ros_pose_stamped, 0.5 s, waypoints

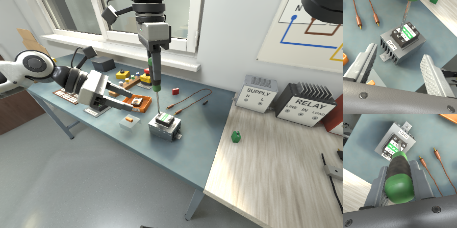R 462 93 245, 0 0 -100, 88 48 0, 29. L 429 181 164, 28 -76 -59, -94 -35 0, 64. Base. Head 6 42. Camera 122 9 397, 74 8 -67, 11 -99 0
right_pose: {position: {x: 0.4624, y: 0.0935, z: 0.2454}, orientation: {x: -0.510, y: -0.860, z: 0.000, w: 0.001}}
right_gripper: {position: 0.0289}
left_pose: {position: {x: 0.4294, y: 0.1814, z: 0.1641}, orientation: {x: 0.730, y: -0.510, z: 0.374, w: 0.259}}
left_gripper: {position: 0.0642}
base: {forward: 0.0000, left: 0.0000, turn_left: 0.000}
head: {pan: 0.108, tilt: 0.734}

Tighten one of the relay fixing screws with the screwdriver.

right_pose: {position: {x: 0.4624, y: 0.0948, z: 0.2504}, orientation: {x: -0.369, y: -0.930, z: 0.001, w: 0.002}}
right_gripper: {position: 0.0189}
left_pose: {position: {x: 0.4299, y: 0.1815, z: 0.1641}, orientation: {x: 0.731, y: -0.509, z: 0.374, w: 0.259}}
